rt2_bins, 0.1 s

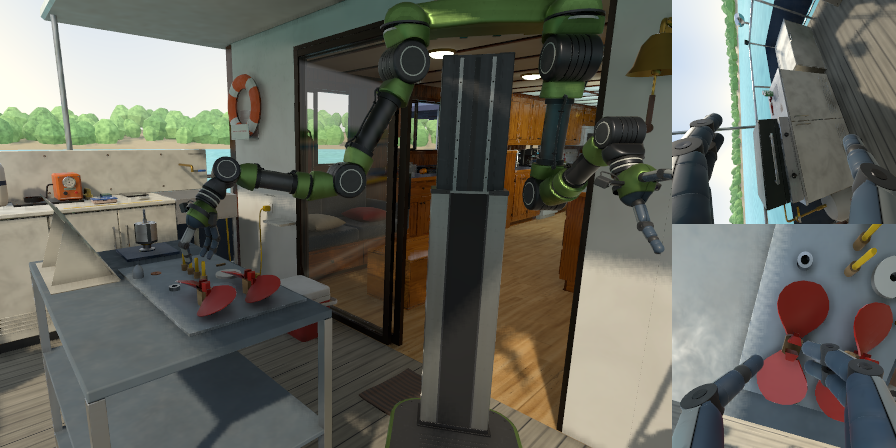R 407 -728 156, -6 -21 -98, -97 24 0, 43, tips 0 -31 146, 12 28 147, -12 29 147. L 495 313 332, 91 20 -37, -36 -8 -93, 126, tips 0 75 145, 12 -74 147, -12 -74 147. Base. Camera 1355 -121 456, -95 -23 -20, -23 97 0

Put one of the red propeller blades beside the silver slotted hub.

0 126 128 122 123 131 114 192 128 126 128 128 124 128 128 129 128 128 128 128 128 128 128 0 128 128 128 128 128 128 128 128 128 128 128 128
